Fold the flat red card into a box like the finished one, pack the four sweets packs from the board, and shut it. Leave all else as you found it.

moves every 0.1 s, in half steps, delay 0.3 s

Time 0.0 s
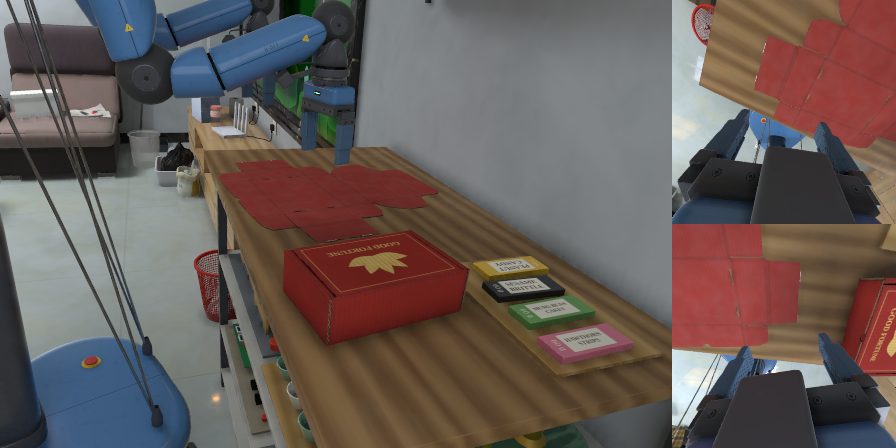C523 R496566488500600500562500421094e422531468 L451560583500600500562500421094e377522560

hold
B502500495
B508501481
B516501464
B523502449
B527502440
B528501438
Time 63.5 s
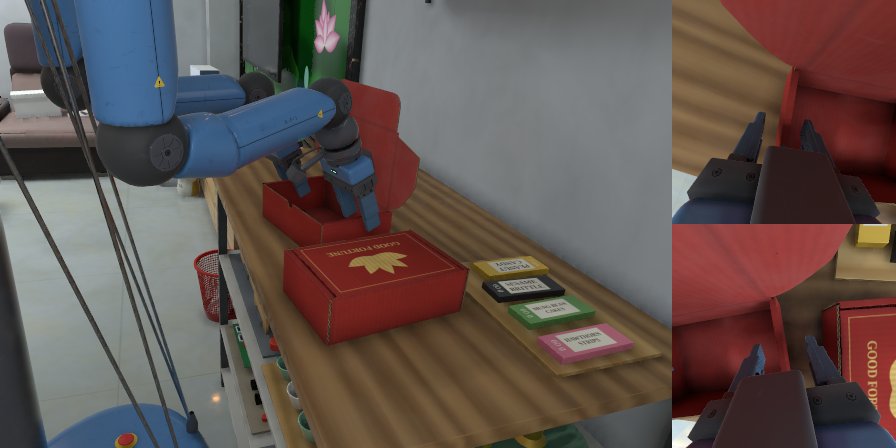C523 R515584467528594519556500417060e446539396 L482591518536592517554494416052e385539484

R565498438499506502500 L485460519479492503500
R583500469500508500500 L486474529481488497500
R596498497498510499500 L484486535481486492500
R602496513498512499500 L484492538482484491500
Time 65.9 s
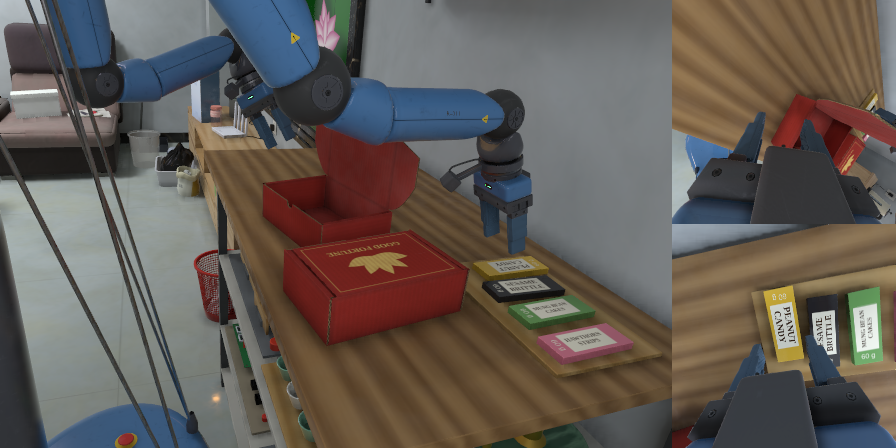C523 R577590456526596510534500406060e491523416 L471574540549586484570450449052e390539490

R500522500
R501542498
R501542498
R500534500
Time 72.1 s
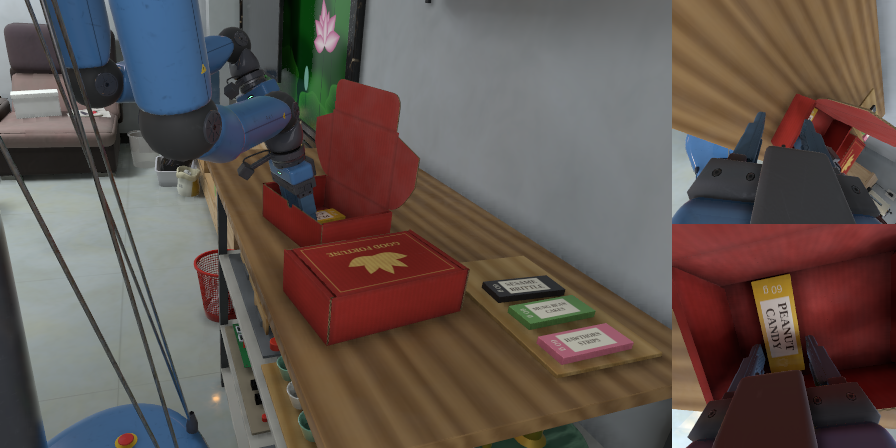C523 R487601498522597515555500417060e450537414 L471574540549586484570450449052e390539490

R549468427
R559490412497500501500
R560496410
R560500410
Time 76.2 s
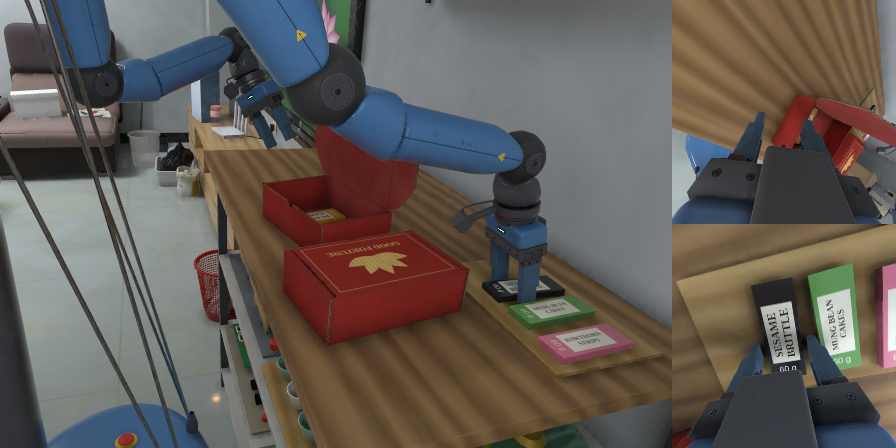C523 R578604439519598506530500405057e495522411 L471574540549586484570450449052e390539490

R500492500
R500454500500500500497
R497414501
R478400504500498500500
R452412507500494500500
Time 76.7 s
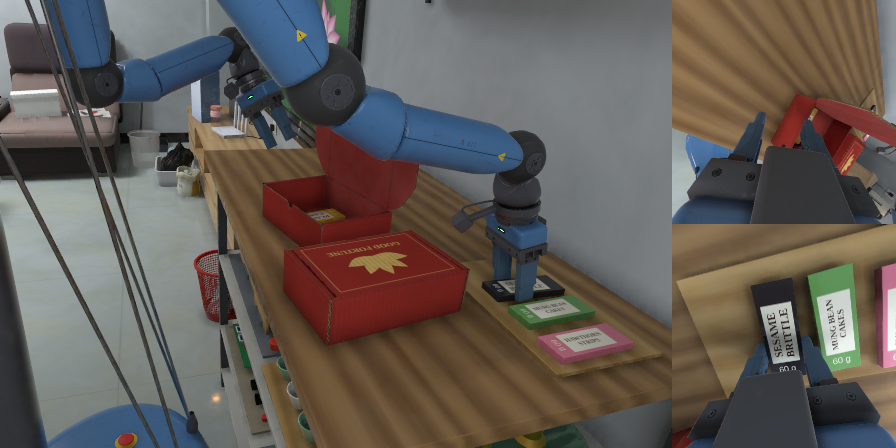C523 R578603439518598506530500405049e495522411 L471574540549586484570450449052e390539490

R424444509500490500500
R405474513501488503500
R395492514501486503500
R392498514500484500500
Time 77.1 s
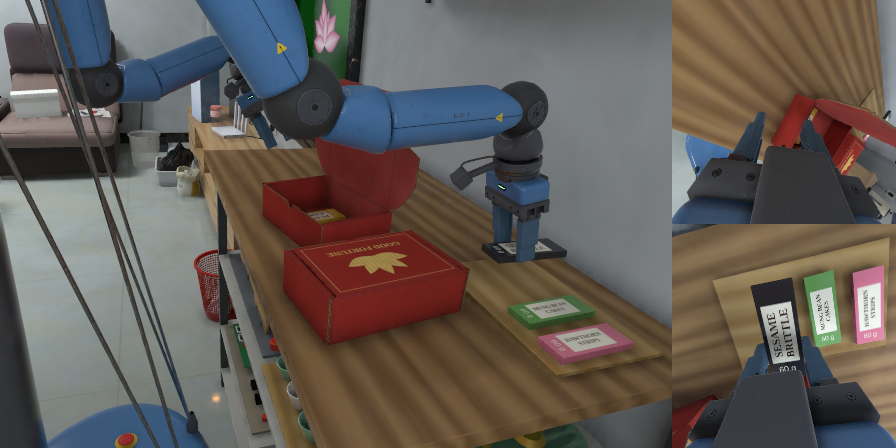C523 R573584439519598506532500405049e487527409 L471574540549586484570450449052e390539490

R392498514500486500500
R392498514500486500500
R391498516499486502500
R394498518499486502500
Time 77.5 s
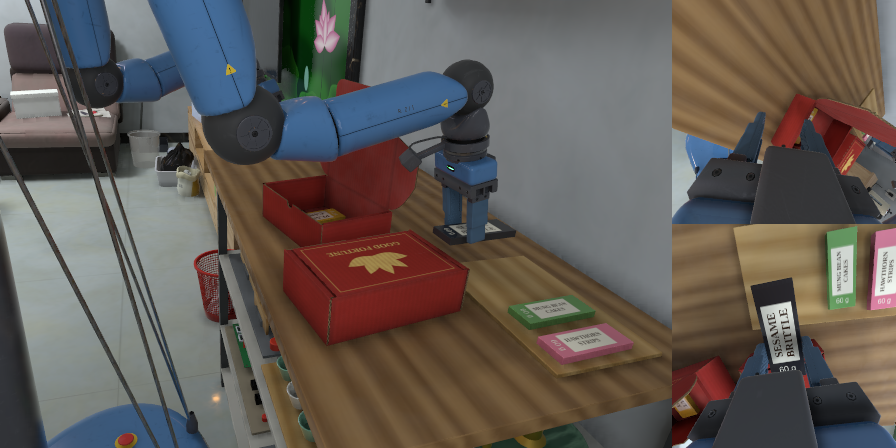C523 R552581442518598508542500409049e469535405 L471574540549586484570450449052e390539490

R399498529502488501500
R406500543502490501500
R422500566500492500500
R439500584
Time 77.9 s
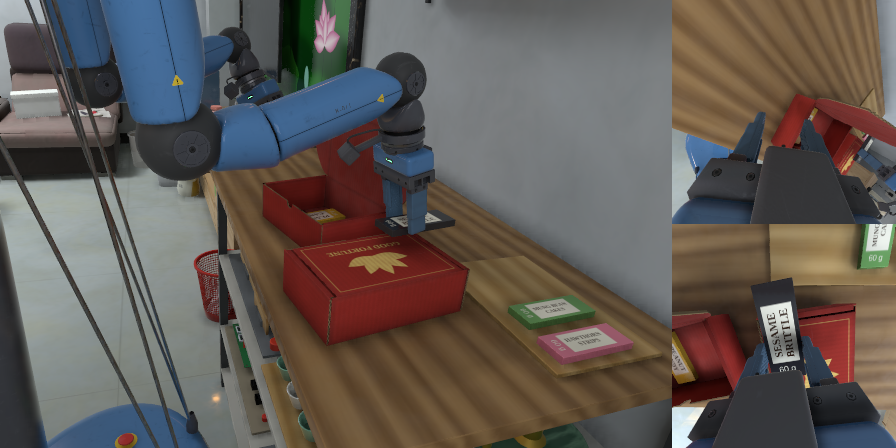C523 R528580446517598509551499414049e452539399 L471574540549586484570450449052e390539490

R447502594
R450504596
R451512595
R456520584
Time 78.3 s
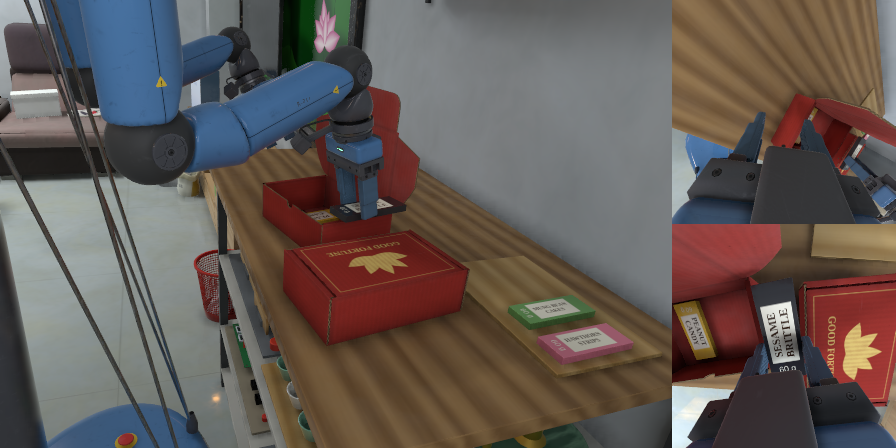C523 R510580462517598510555499417049e448539398 L471574540549586484570450449052e390539490

R473516552
R491504518
hold
R500500500502500501500
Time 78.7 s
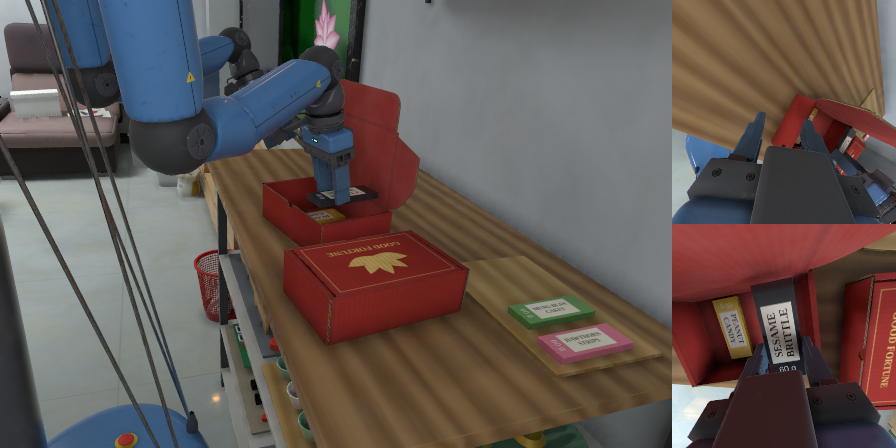C523 R501583479517598510555499417049e451538405 L471574540549586484570451449052e390539490

R500508500
R500544500
R500580500
R500586500
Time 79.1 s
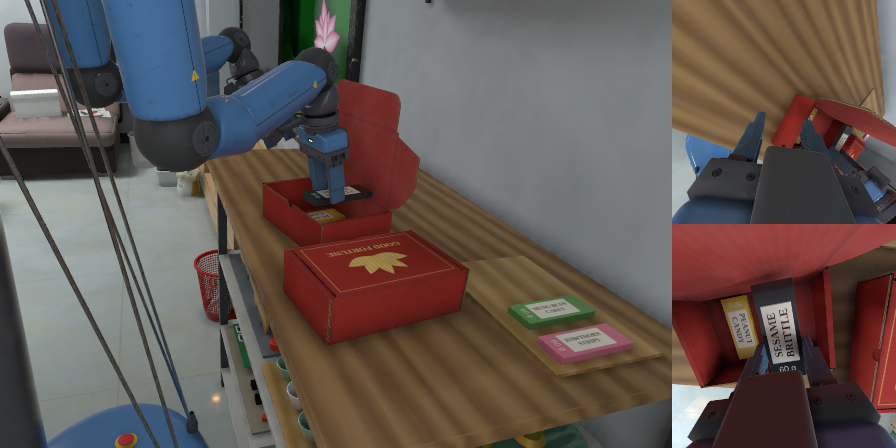C523 R499584481516598510555500417049e451538406 L471574540549586484570450449052e390539490

R500572500
R500548500
R500524500500500500511
R500508500
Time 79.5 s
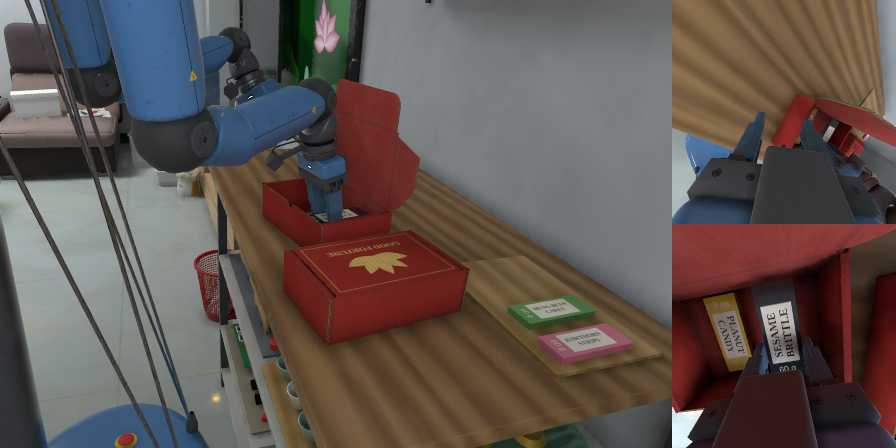C523 R499598481516598510555500417049e451538405 L471574540549586484570450449052e390539490

hold
hold
hold
hold
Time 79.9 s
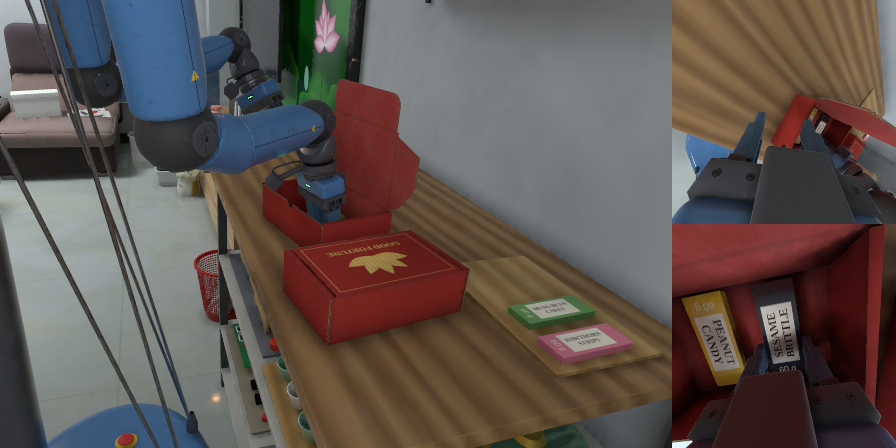C523 R500605481516598510555500417049e451538406 L471574540549586484570450449052e390539490

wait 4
R498498499
hold
hold
hold
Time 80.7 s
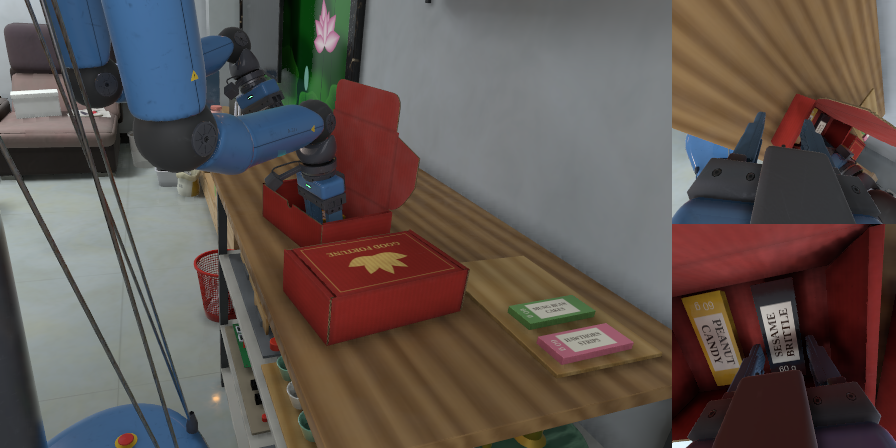C523 R499605481516598510555500417060e451538406 L471574540549586484570450449052e390539490

R502454497500500500504
R504408493
R508394488
R513402477
R531434451
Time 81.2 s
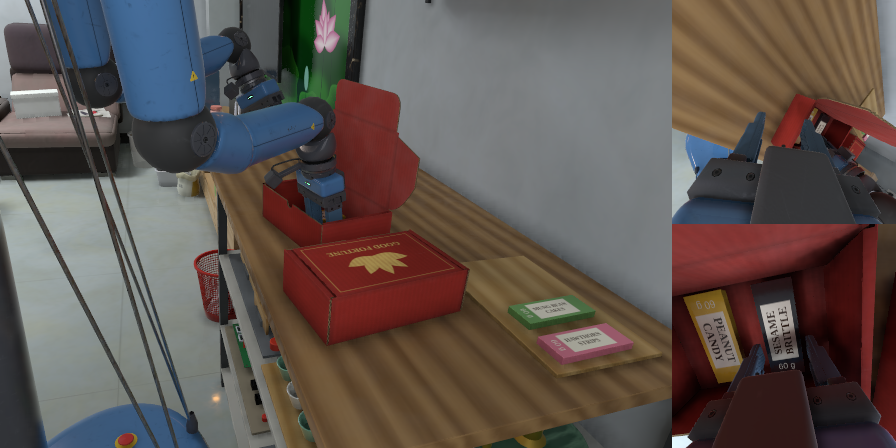C523 R499601481516598510555500417060e451538405 L471574540549586484570450449052e390539490

R548468424
R557492411
R558500409
R562502411
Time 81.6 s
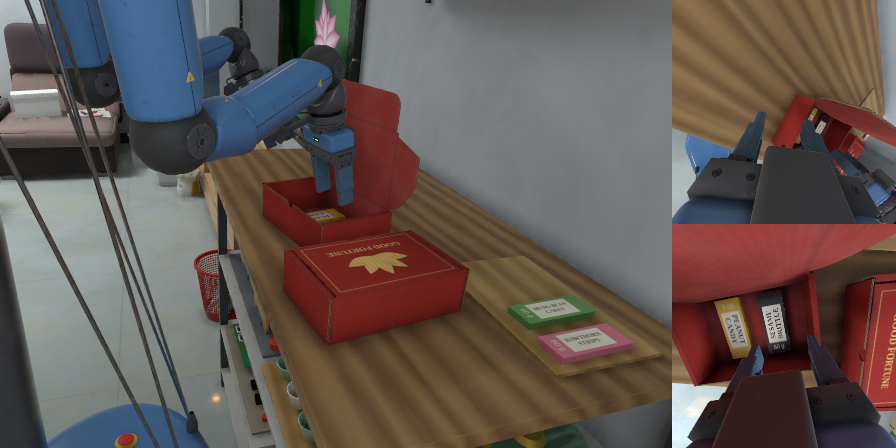C523 R505581473516598511555500417064e450539401 L471574540549586484570450449052e390539490

R567500417498502499500
R580500431498506499500
R591500443498508499500
R597498452500508500500
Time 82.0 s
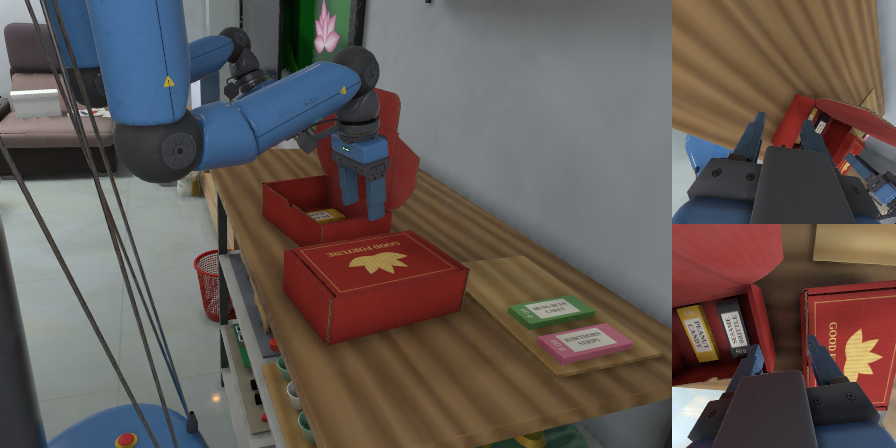C523 R516580456515598511555501417064e449539397 L471574540549586484570450449052e390539490

R599498456500510500500
R601496457498510499500
R599496456499510497500
R599498456499510497500
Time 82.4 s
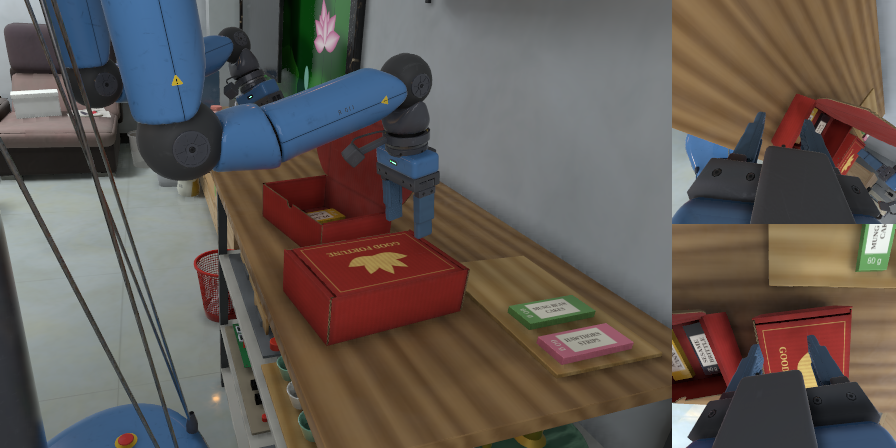C523 R535580443516598510551501414064e456538400 L471574540549586484570450449052e390539490

R598502457498510499500
R596514461500510500500
R593532461500508500500
R588546462498508499500
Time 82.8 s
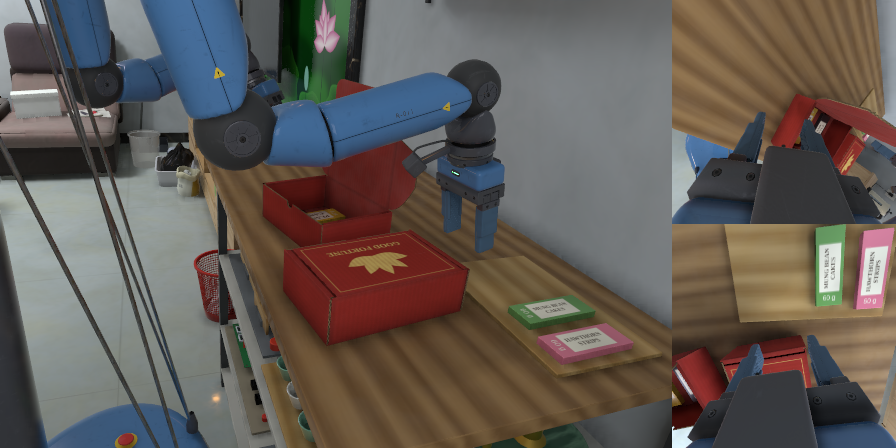C523 R557580433517598509545500411064e472535403 L471574540549586484570450449052e390539490

R578548466499508497500
R548530479
R516510494
hold
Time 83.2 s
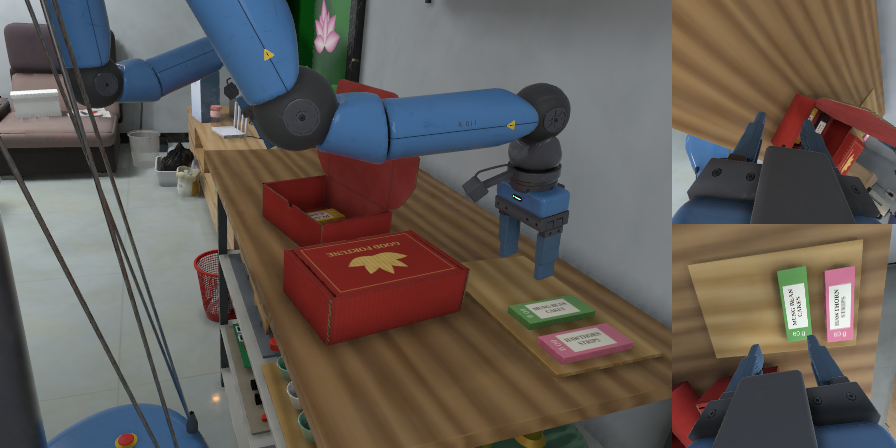C523 R579588423517598507538500408064e493525403 L471574540549586484570450449052e390539490

hold
hold
hold
hold
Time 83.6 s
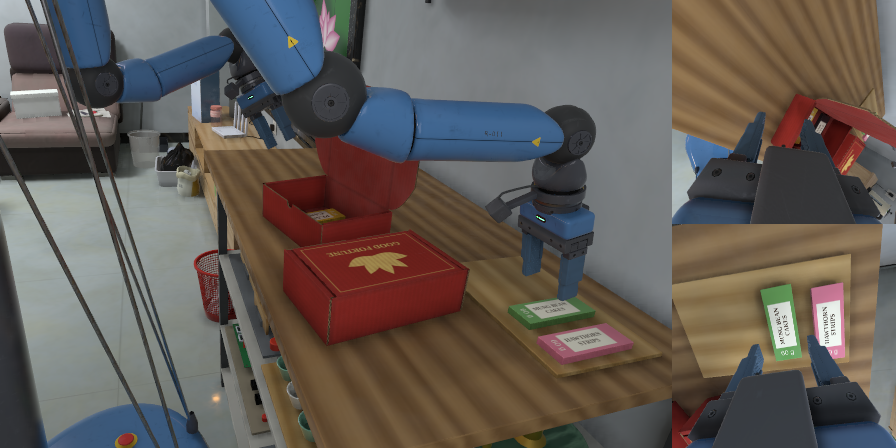C523 R584591421518598507537500407064e495523403 L471574540549586484570450449052e390539490

hold
R501520498
R501540498
R503544499
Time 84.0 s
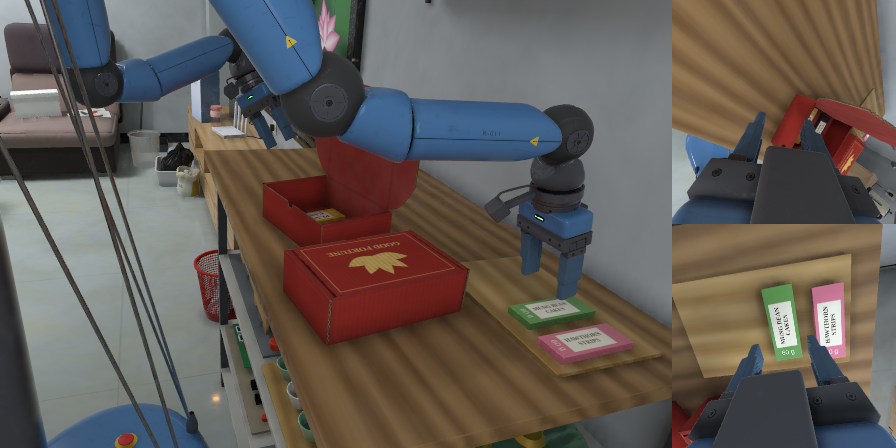C523 R583591421518598507537500407064e495524403 L471574540549586484570450449052e390539490

R503536499
R501532498
R500530500
R500518500
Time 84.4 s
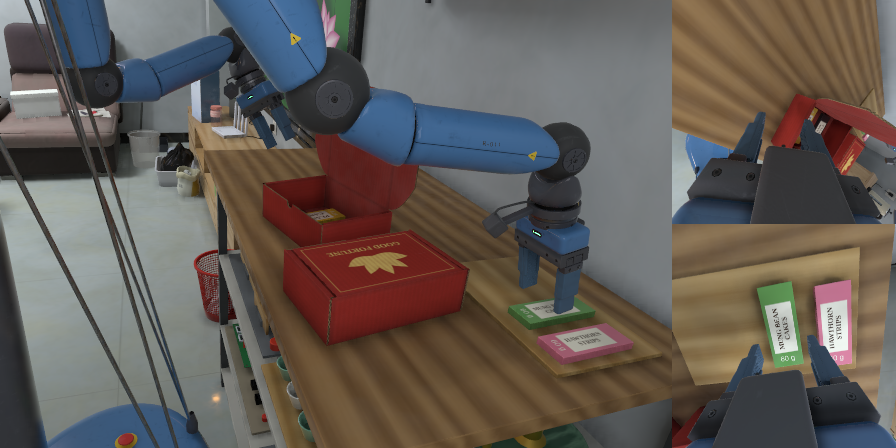C523 R584597421518598507537500407064e496522403 L471574540549586484570450449052e390539490

hold
hold
R500498500500500500483
hold
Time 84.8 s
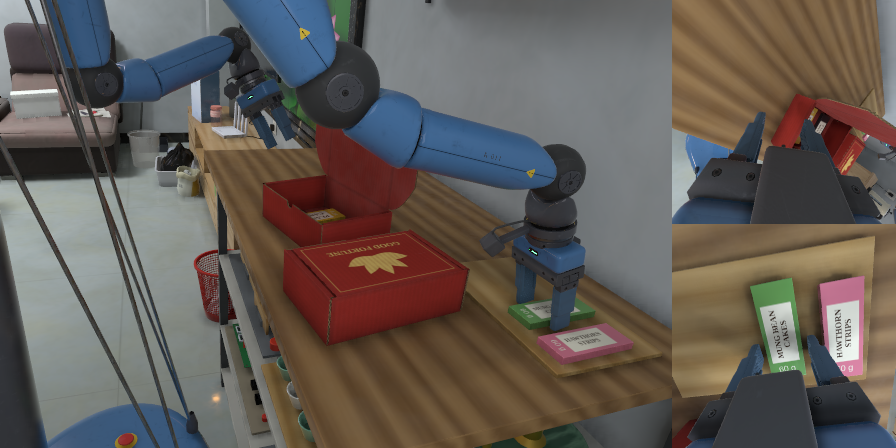C523 R584604421518598507537500407064e499521403 L471574540549586484570450449052e390539490

hold
hold
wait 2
R498492499
R498454499
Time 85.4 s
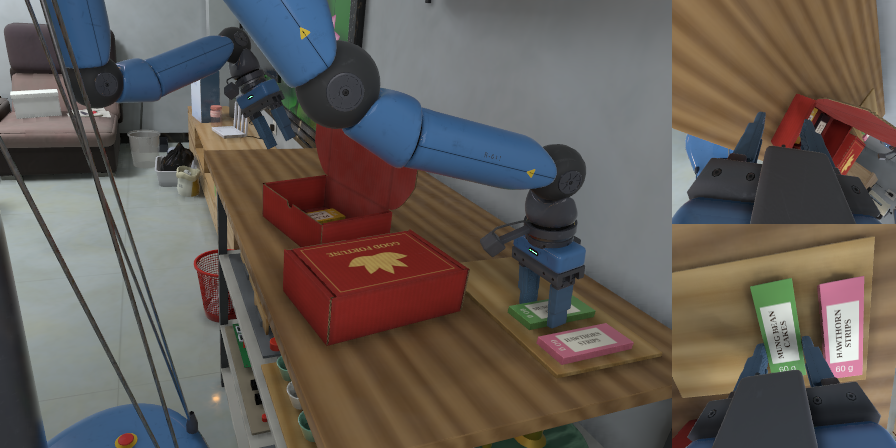C523 R584603421518598507537500407049e499521403 L471574540549586484570450449052e390539490

R496416502500500500497
R480404508500498500500
R458414516500496500500
R433444525499494502500
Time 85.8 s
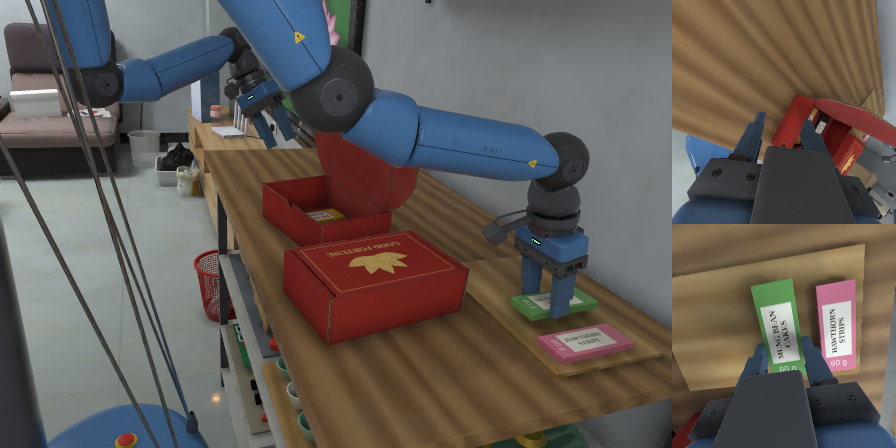C523 R584594421518598507537500407049e495523403 L471574540549586484570451449052e390539490

R413474533499492502500
R402492538500492500500
R400496539502492501500
R400498539502492501500
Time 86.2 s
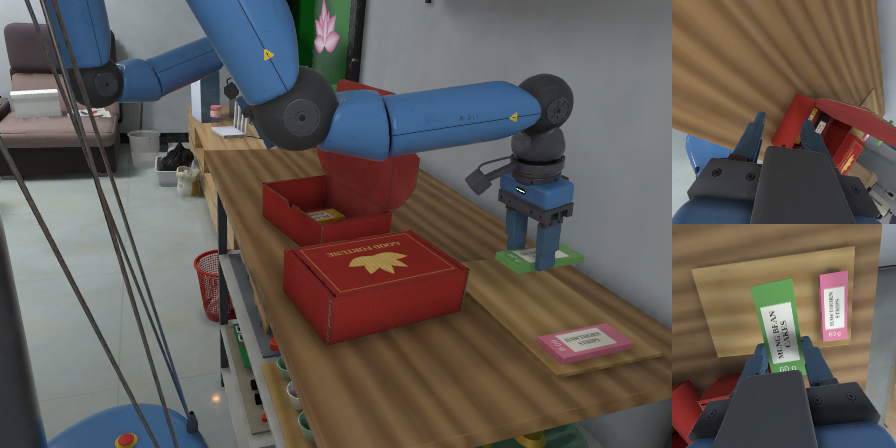C523 R571581426518598507541499409049e483530403 L471574540549586484570450449052e390539490

R401500537500490500500
R401500537499490502500
R401498537501492503500
R402498538502492501500
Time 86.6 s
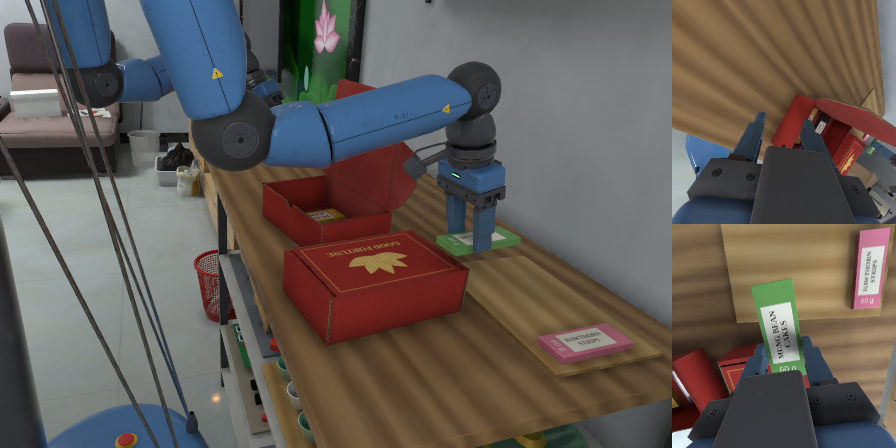C523 R552580434518598509546500411049e469535402 L471574540549586484570450449052e390539490

R402498538500492500500
R407498546500492500500
R413500558502494501500
R426500571502496501500
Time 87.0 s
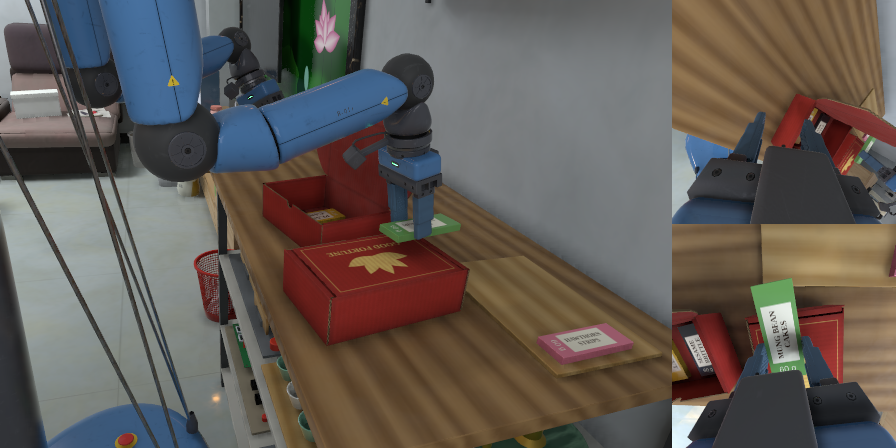C523 R527580443517598510552499415049e450539397 L471574540549586484570450449052e390539490

R438502582
R446500592
R449500594
R449500594
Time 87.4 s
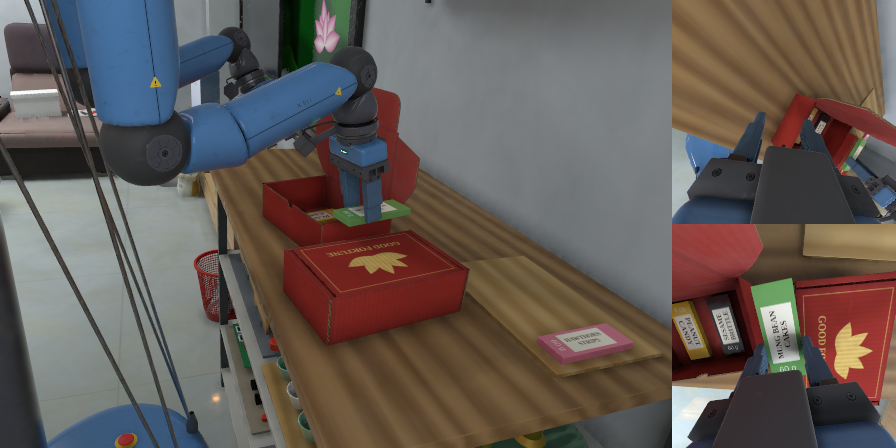C523 R511580458516598510555500417049e446539396 L471574540549586484570450449052e390539490

R448502593
R448500593
R449502591
R450512589
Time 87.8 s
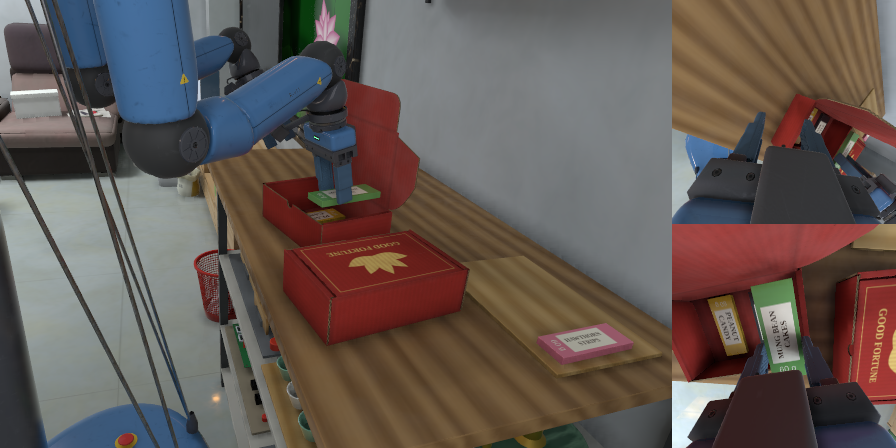C523 R499580478516598510555499417049e450538404 L471574540549586484570451449052e390539490

R456520581
R472514549
hold
R499498502
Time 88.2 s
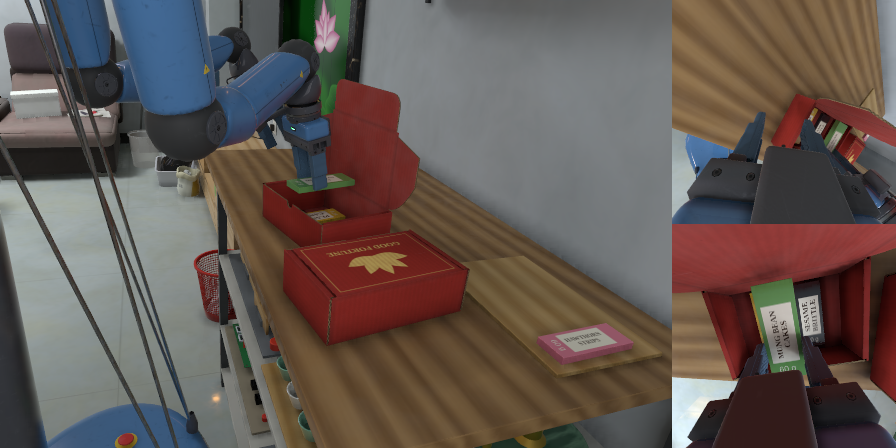C523 R490582495516598510555500417049e452537413 L471574540549586484570451449052e390539490

hold
R500504500
R500536500
R500570500
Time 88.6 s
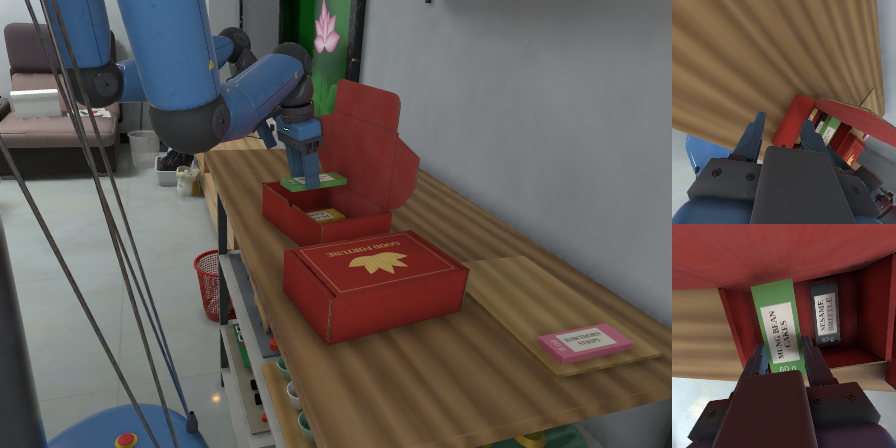C523 R487584499516598510555500417049e452536418 L471574540549586484570450449052e390539490

R500576500
R500560500
R500538500
R500522500500500500511
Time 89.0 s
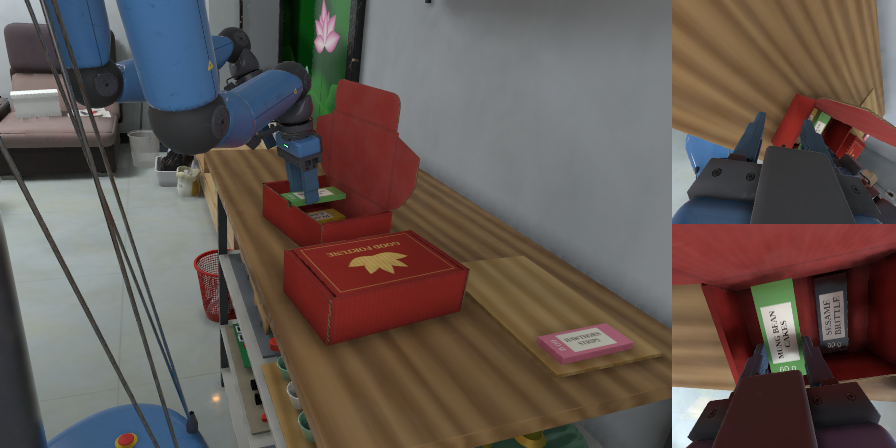C523 R487594499516598510555500417049e452536417 L471574540549586484570450449052e390539490

hold
hold
hold
hold
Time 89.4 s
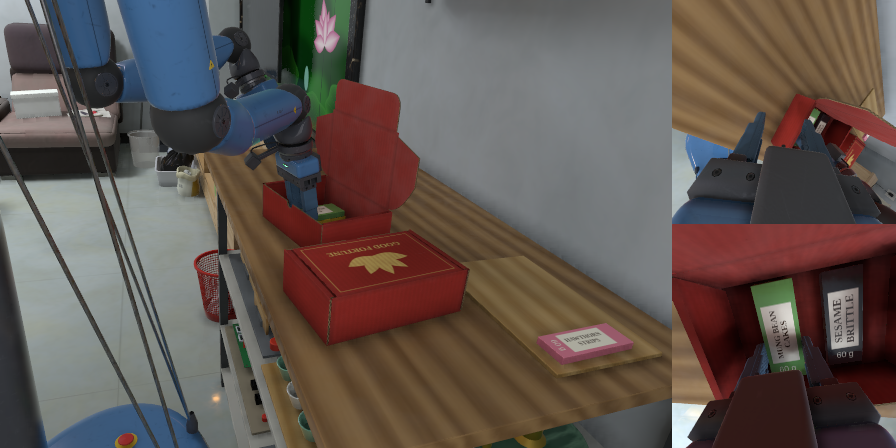C523 R487602499516598510555500416049e452536418 L471574540549586484570450449052e390539490

hold
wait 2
R502456497500500500504
R506412492
R512400482
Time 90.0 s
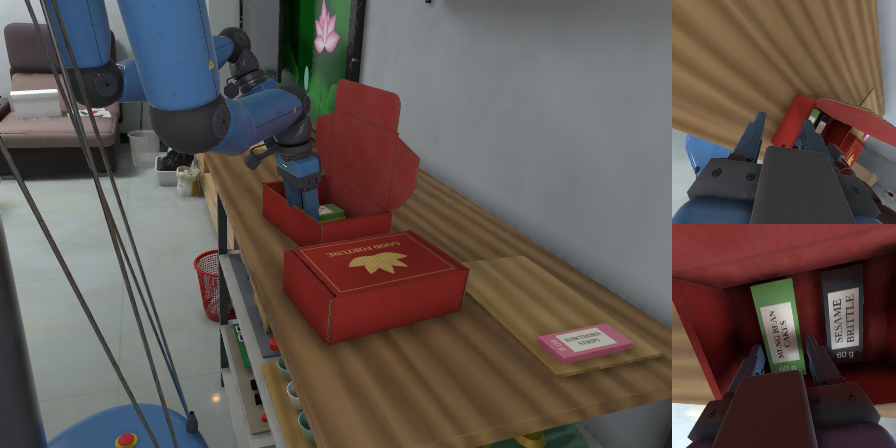C523 R487602499516598510555500416060e452536418 L471574540549586484570450449052e390539490

R521412466
R536446442
R551480421
R557496411
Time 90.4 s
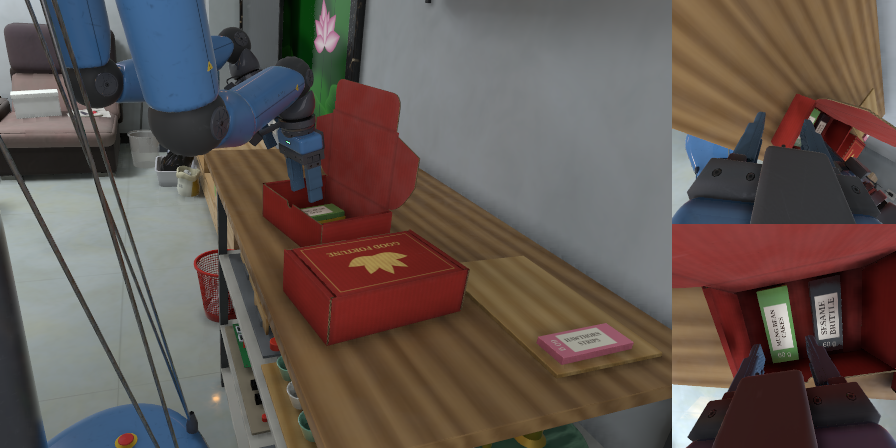C523 R489587497516598511555500417062e452536416 L471574540549586484570450449052e390539490

R558500409
R557502411
R556502412
R556502412
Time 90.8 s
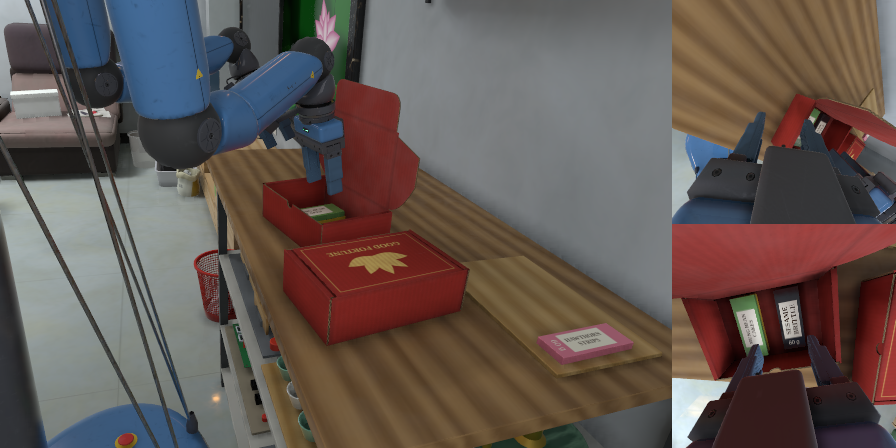C523 R499580482516598511555500417064e451538407 L471574540549586484570450449052e390539490

R559502412
R564500415
R569500421498502499500
R577500428498506499500
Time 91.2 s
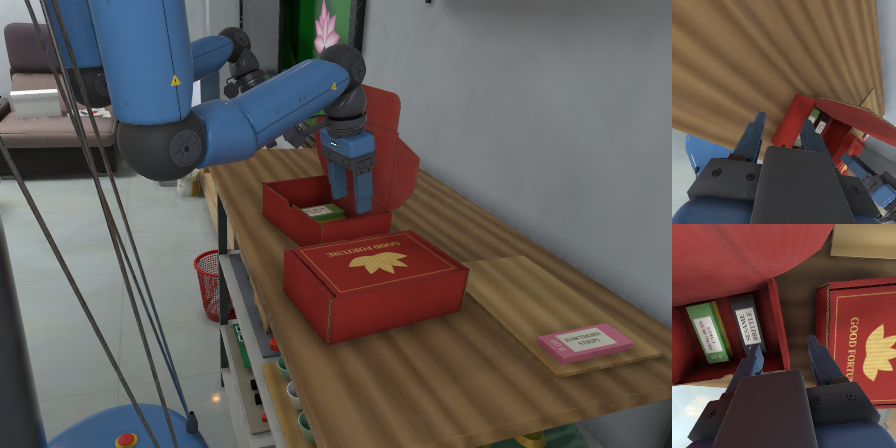C523 R513580460515598511555501417064e448539397 L471574540549586484570450449052e390539490

R582498435498508499500
R587498438498508499500
R588498441500508500500
R588496441500508500500
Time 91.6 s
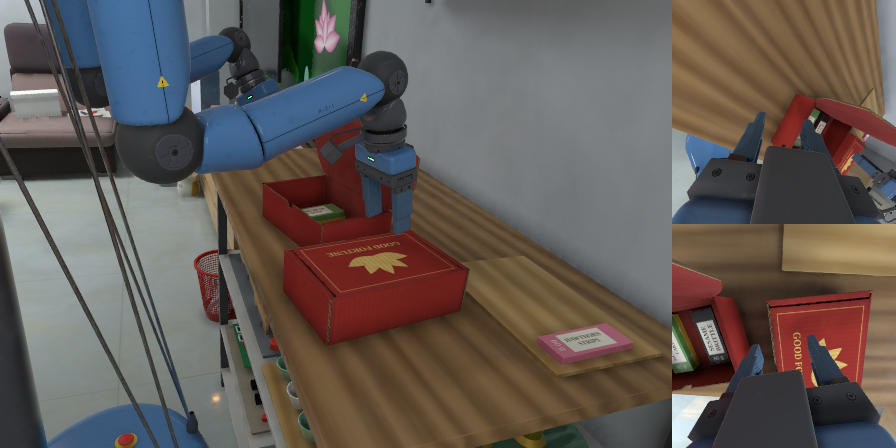C523 R526580445516598510554500416064e450539397 L471574540549586484570450449052e390539490

R588496441499508497500
R589498439499510497500
R588498441498510499500
R588500441498508499500
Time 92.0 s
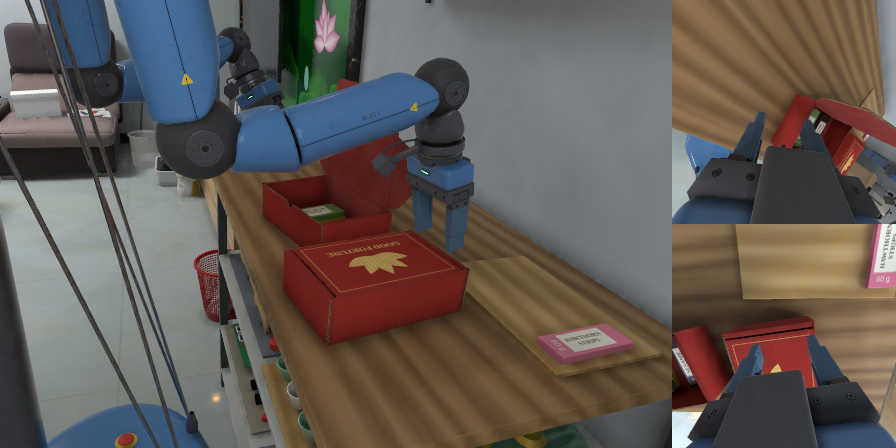C523 R545580431516598510549501413064e461537400 L471574540549586484570450449052e390539490

R585506441498508499500
R582520442500508500500
R580534445500508500500
R579544447498508499500
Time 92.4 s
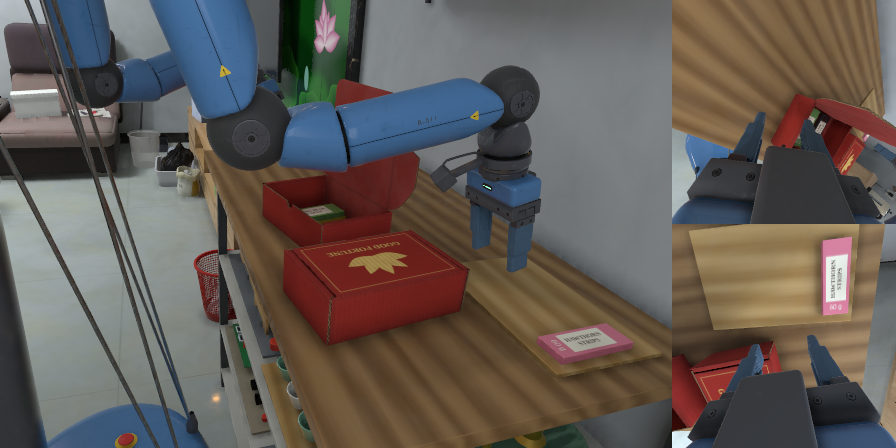C523 R567580416517598508542500409064e480532399 L471574540549586484570450449052e390539490

R571544451498506499500
R542526470
R513508492501502498500
hold
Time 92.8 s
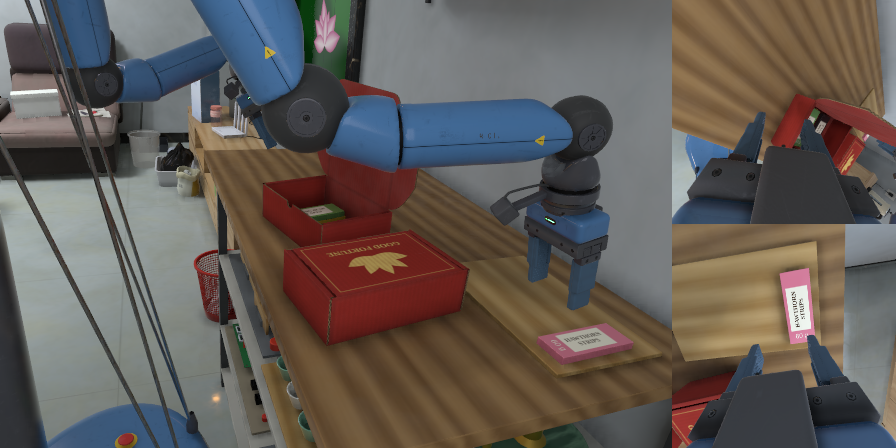C523 R582587406517598507537500407064e492526397 L471574540549586484570450449052e390539490

hold
hold
hold
hold
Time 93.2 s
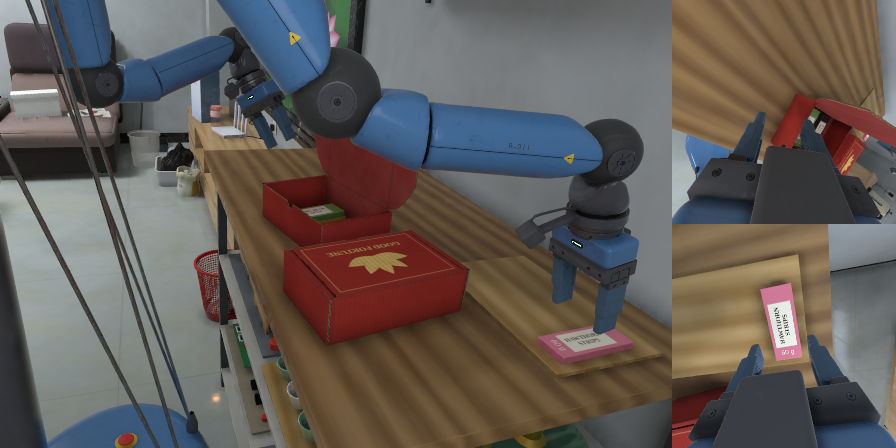C523 R588590402518598507536501407064e498522395 L471574540549586484570450449052e390539490

hold
R503520499 L505498503491492503500
R503540499 L511498505481484507500
R503542499 L514498507480480508500
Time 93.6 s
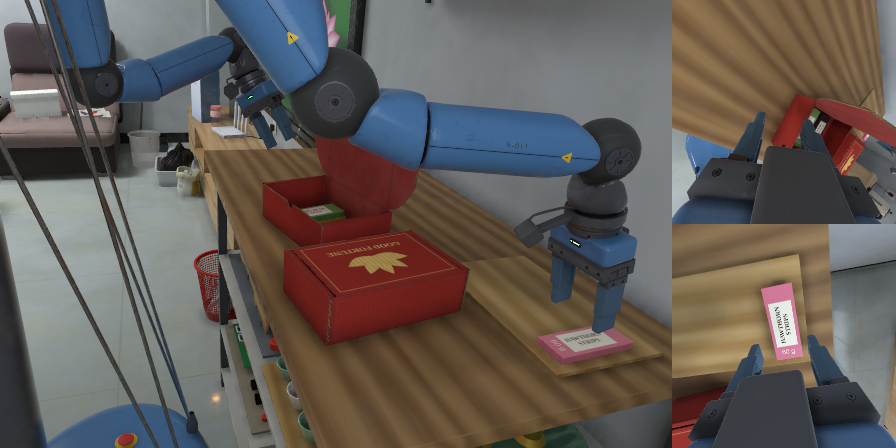C523 R588591402518598507536500407064e498522395 L471574540549586484570450449052e390539490

R504536498 L514496507480480508500
R503532499 L516496506478482507500
R500530500498500499483 L513496506478482507500
R500516500 L513496506481482507500
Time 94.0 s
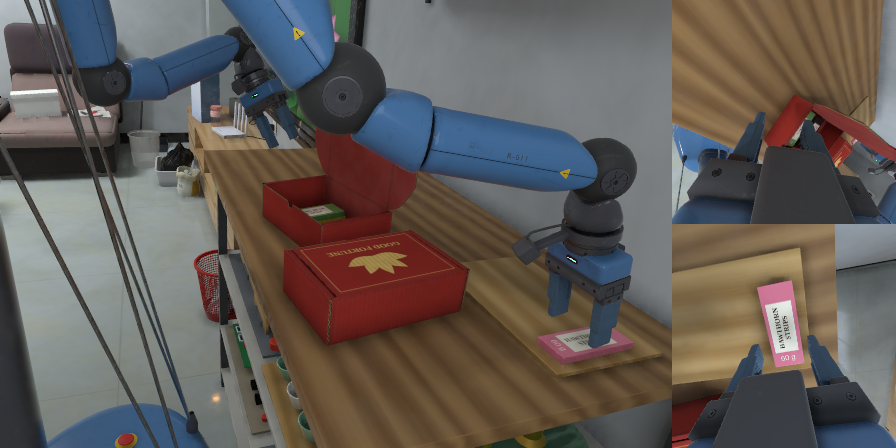C523 R588598402518598507536500407064e501519395 L473574541547586479578449464052e394538495

R498496499 L513496506481482507500
R498454499 L514496507480482508500
R496416502 L514496507480480508500
R481404511502498501500 L513496506481480507500
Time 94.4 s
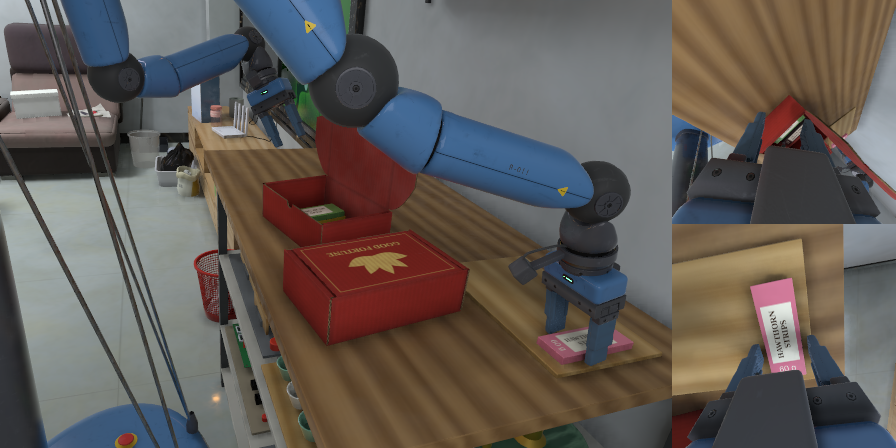C523 R588603402518598506536500407064e503518396 L476574542546585473584449481052e398537498

R459414526502496501500 L513498506479482506500
R435444540500494500500 L514496507478482507500
R417476553500492500500 L514496507480482508500
R411494558499492502500 L514496507481482507500
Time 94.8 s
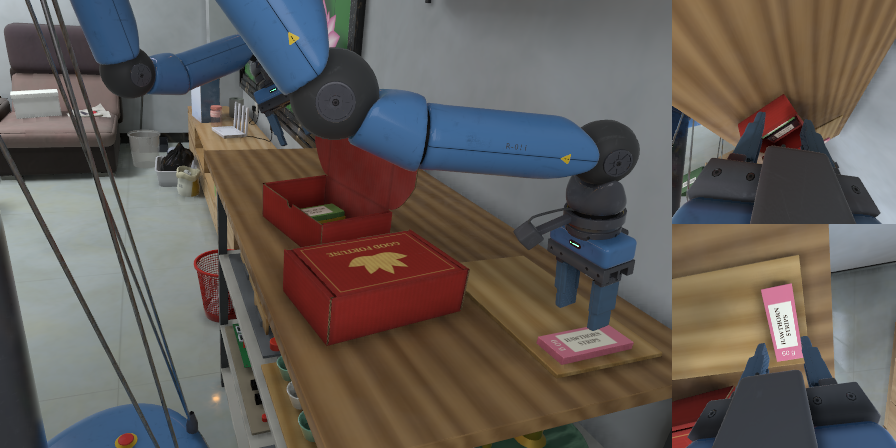C523 R586586403518598507536500407047e494525396 L480573544545582466588453503052e402535504

R408498559499492502500 L514496507481482507500
R408498559502492501500 L514494507480480508500
R408498559502492501500 L516496506480480508500
R408498559500492500500 L516496506479482506500
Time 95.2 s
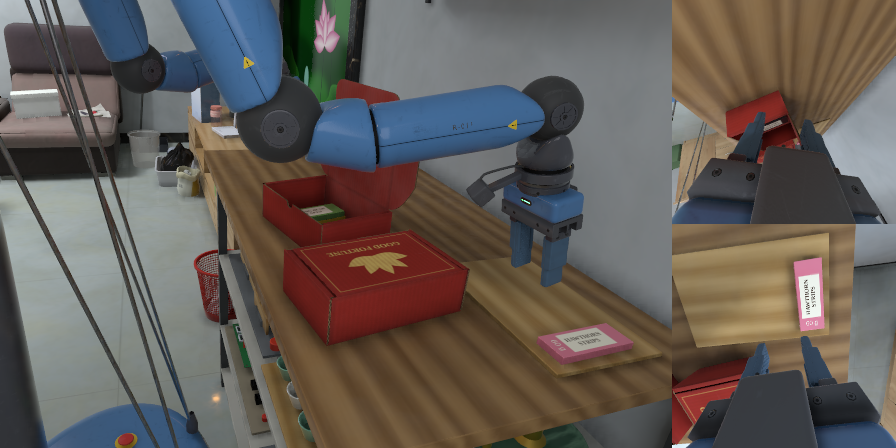C523 R571581413518598507541500409047e481531398 L483572545546580460589459520052e405534507

R407500556499490502500 L514496507479482506500
R409500557502490501500 L514494507480482508500
R411498558502492501500 L514496507480482508500
R409498557502492501500 L516496506481482507500
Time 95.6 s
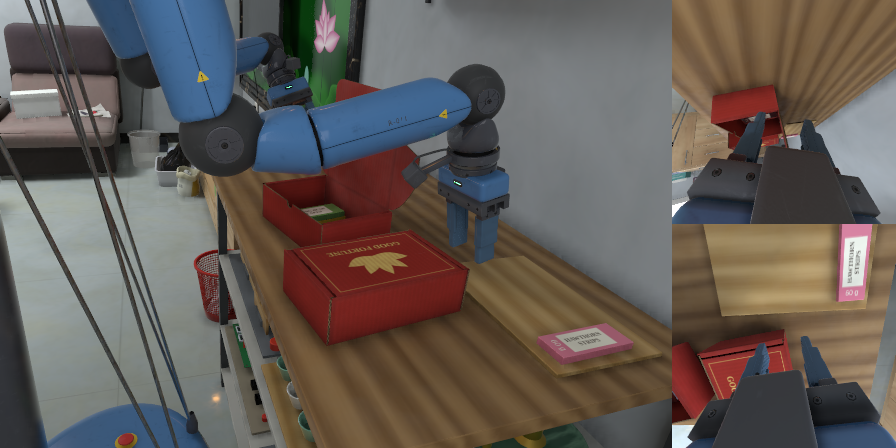C523 R550580426518598508546499411047e464537399 L486572547548576455587469539052e408532511

R411498558502492501500 L514496507481480507500
R416500564500494500500 L516494508480480508500
R424500574499494502500 L516494508480482508500
R435502584 L516496508479482506500
